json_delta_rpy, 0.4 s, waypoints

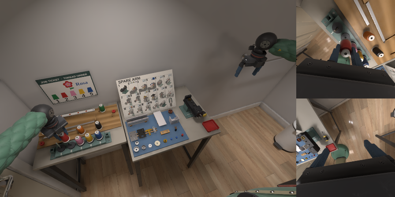R 754 -341 1189, 0 0 -100, 0 -100 0, 110. L 577 790 999, 0 0 -100, 75 -66 0, 33. Base. Camera 125 361 1722, 68 -9 -73, -13 -99 0

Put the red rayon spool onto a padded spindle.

{"left": {"position": {"x": -0.1, "y": 0.1, "z": -26.3}, "grip": 0.27}}
